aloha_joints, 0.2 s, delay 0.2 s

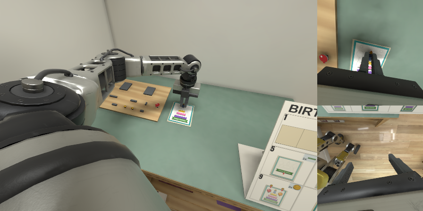R joints 130 71 -124 132 -78 85 11, 319 -271 1037, 0 0 -100, 71 -71 0, 100. L joints 66 52 -74 78 -104 83 57, 500 342 877, 0 0 -100, 52 -85 0, 9. Torso joints 446. Base. Head 49 44. Camera 94 62 1324, 47 55 -69, 75 -66 0
[1.149, 0.907, -1.300, 1.367, -1.808, 1.455, 0.990, 0.08, 2.276, 1.245, -2.165, 2.299, -1.361, 1.491, 0.194, 0.91, 0.446, 0.000, 0.000, 0.000, 0.855, 0.763]

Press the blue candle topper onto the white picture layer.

[1.142, 0.909, -1.302, 1.366, -1.811, 1.445, 0.979, 0.05, 2.276, 1.245, -2.165, 2.298, -1.361, 1.491, 0.194, 0.91, 0.446, 0.000, 0.000, 0.000, 0.853, 0.762]
